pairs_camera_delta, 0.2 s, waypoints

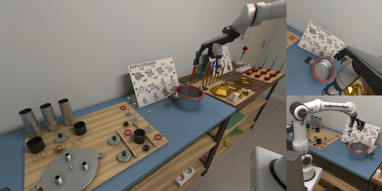R 365 -170 804, -3 86 51, -44 -47 77, 133, tips 22 -10 176, 33 145 178, 9 145 178, -14 57 94, -31 55 85. Base. Camera 571, 2 -86 -50

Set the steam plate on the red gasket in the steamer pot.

position x=-29 y=+19 z=-15 rotation rx=-0.4 ry=+0.8 rz=-0.3 grip=-4 thumb thumb_x=+0 thumb_y=+3 thumb_z=+1 index index_x=+0 index_y=-1 index_z=+0 middle middle_x=+0 middle_y=-1 middle_z=+0 ring ring_x=+0 ring_y=+0 ring_z=+0 little little_x=+0 little_y=+0 little_z=+0 | base forward=+0 left=+0 turn_left=+0.0
